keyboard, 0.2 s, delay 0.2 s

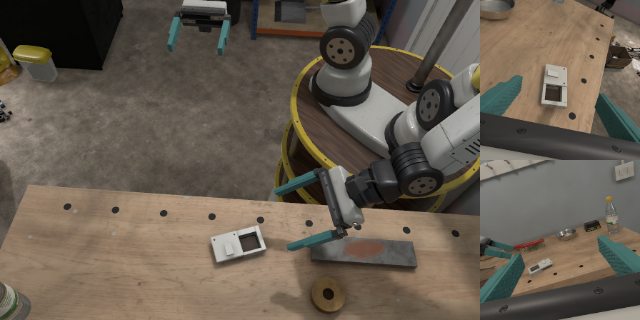R -89 598 723, -13 7 -99, -99 5 13, 110. L 119 704 327, -79 60 -8, -17 -8 98, 110. Camera 846, 2 83 55, 100 -3 0

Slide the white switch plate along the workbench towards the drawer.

L> a9 f18 w1 k1 q1 l2
